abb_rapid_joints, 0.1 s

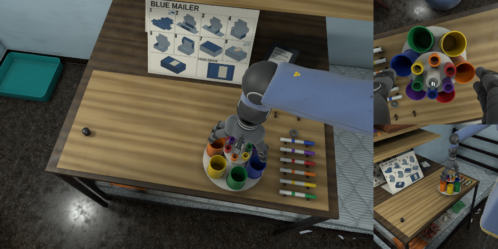R joints 115 57 -127 124 -69 1 90, 608 -358 952, 1 0 -100, 45 89 1, 152, tips 0 -88 178, 15 85 180, -15 87 179. Torso joints 738. Base. Camera 268 -207 1797, 44 1 -90, 0 -100 -1
MoveAbsJ [114.6,57.1,-126.9,124.3,-69.3,1.3,89.9], vmax, fine, tool0;
g_MoveTo 151.6;
Set_thumb [0.0,-88.1,177.9];
Set_index [15.2,85.3,179.7];
Set_middle [-15.2,86.7,179.0];
Set_torso [737.7];
Set_base [0.0,0.0,0.0];

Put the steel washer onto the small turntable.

g_MoveTo 152.3;
Set_thumb [0.0,-92.1,176.9];
Set_index [15.2,91.0,178.2];
Set_middle [-15.2,90.1,178.6];
